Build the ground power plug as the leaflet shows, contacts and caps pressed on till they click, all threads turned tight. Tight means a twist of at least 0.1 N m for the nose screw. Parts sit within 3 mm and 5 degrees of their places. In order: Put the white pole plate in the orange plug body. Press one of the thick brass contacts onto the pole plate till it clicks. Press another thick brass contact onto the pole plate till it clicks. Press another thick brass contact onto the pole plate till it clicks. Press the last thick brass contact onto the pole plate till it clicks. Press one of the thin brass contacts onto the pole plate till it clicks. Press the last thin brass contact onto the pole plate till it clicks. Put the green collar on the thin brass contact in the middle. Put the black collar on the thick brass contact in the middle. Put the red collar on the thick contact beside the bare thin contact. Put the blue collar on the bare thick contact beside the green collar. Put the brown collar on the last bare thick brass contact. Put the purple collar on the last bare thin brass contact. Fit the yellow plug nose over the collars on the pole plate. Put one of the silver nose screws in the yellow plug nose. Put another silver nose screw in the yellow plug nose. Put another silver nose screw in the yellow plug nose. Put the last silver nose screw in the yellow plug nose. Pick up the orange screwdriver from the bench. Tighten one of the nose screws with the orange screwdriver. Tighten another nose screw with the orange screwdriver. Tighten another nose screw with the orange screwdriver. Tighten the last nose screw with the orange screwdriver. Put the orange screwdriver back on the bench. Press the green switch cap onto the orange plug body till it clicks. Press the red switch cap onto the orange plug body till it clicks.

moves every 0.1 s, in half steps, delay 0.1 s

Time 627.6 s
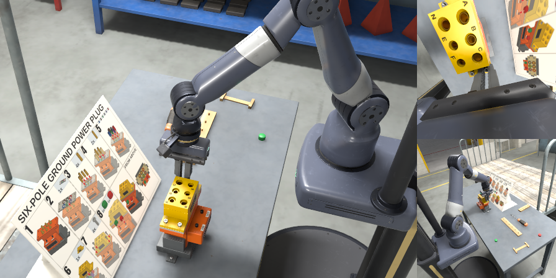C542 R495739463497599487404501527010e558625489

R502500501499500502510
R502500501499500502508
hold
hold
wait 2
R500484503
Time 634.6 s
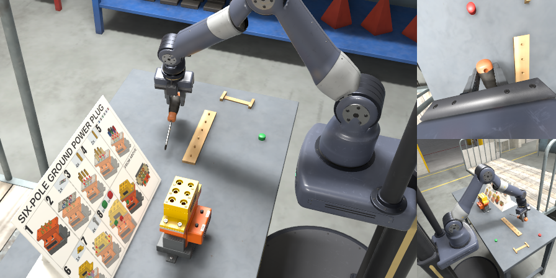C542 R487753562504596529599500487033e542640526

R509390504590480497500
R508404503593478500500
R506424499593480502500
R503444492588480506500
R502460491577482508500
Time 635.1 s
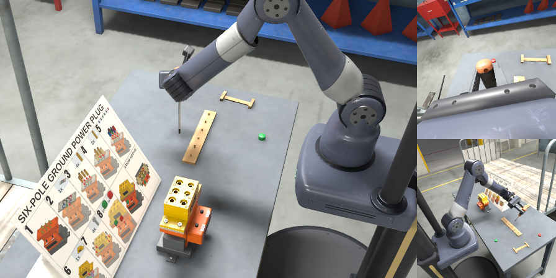C542 R489728562494542591600500506033e544634507

R503474492557486508500
R503486492537490508500
R502502497519494504500
R503516500
R503518502
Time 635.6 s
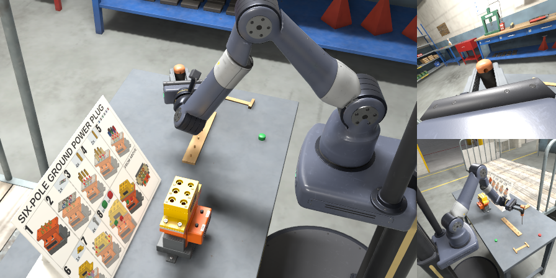C542 R489725560483505598599500517033e535644502

R503516502
hold
hold
R502504501498502499504
hold
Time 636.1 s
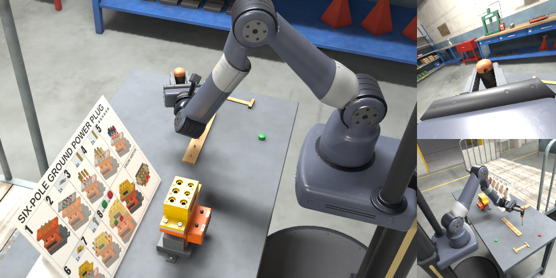C542 R489727560483504599599500517033e533647502

R502504497494500498500
R504506491487500498500
R508508483475500496500
R508512476468500493504
R509514472463500490500
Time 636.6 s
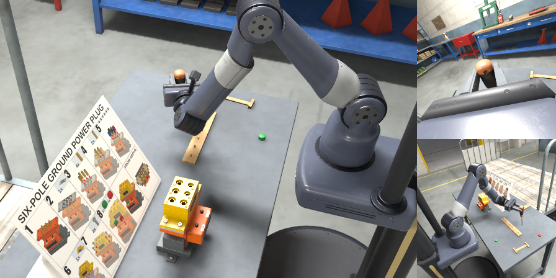C542 R489727558484512598599501516033e535643501

R510516473460500490500
R509516474460500490500
R508518476462500491500
R508516483462500491500
R503514492459500494500
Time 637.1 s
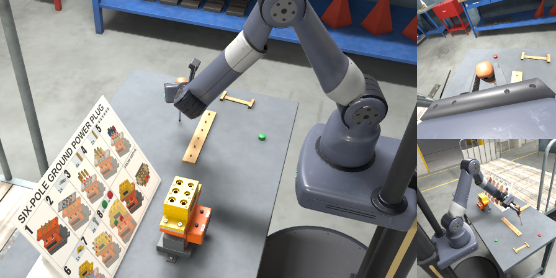C542 R491730550486547587599499516032e546633501

R501512498459498494500
R501512498459498494500
R501512498459500494500
R500512500460500493500
R500512500460498493500
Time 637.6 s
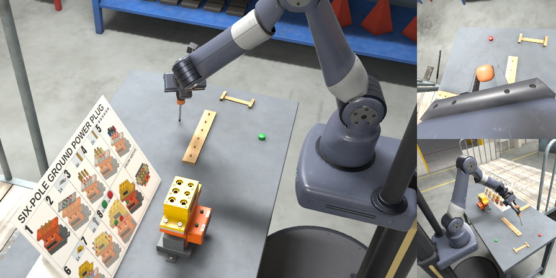C542 R491731549489573568599500516032e554626506

R501512498459498494500
R501514498459500494500
R501514498460500493500
R501514498462500494500
R503512500468498496500
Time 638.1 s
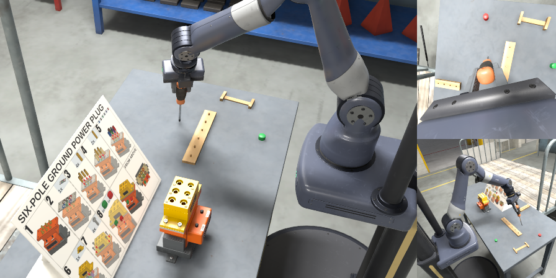C542 R491732548495593536599499516032e558624512

R502512501475498496500
R500512500484500498500
R500512500490500500500
hold
hold
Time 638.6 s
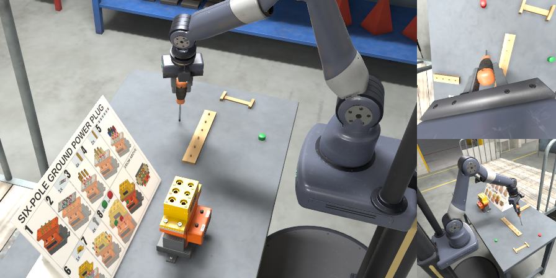C542 R491733548496597523599500517032e558625516

R500512500497500500504
hold
hold
R502512501497500500490
R502510501
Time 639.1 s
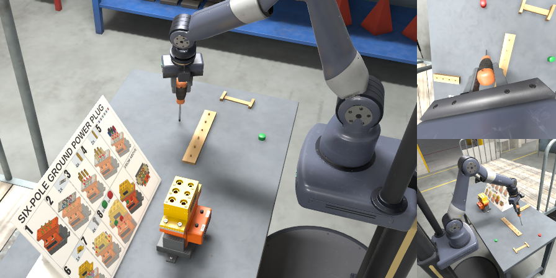C542 R491733548497597523599500516031e558625516

R502498501
R502486501496500499500
R501476506487500498500
R497474510480498497500
R498476516477498498500
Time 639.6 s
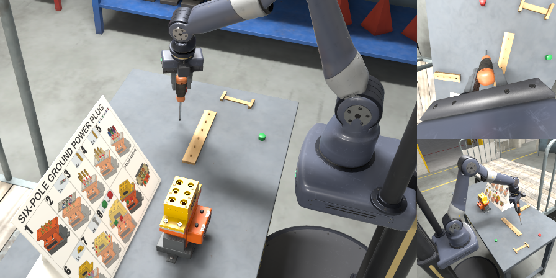C542 R491729549498599516599500517031e559624517

R499478514475500496500
R500482510482500497500
R500488507490500497500
R502494504
hold
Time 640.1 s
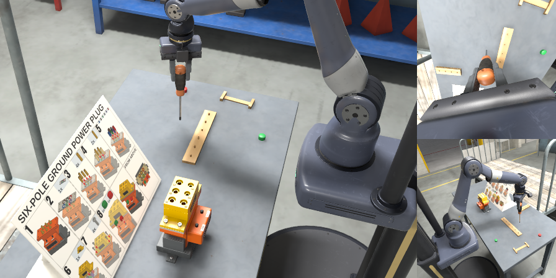C542 R490725551500600500599500517031e559626522

hold
hold
hold
hold
R502500501
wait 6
R503494490500486500500
R504488478500468500500
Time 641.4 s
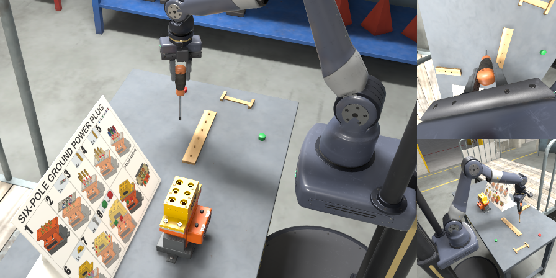C542 R490725552500600500598500518031e559626523

R506482459499442502500
R505476444499418502500
R507472430500400500500
R507470428500392500500
R508470426500390500500
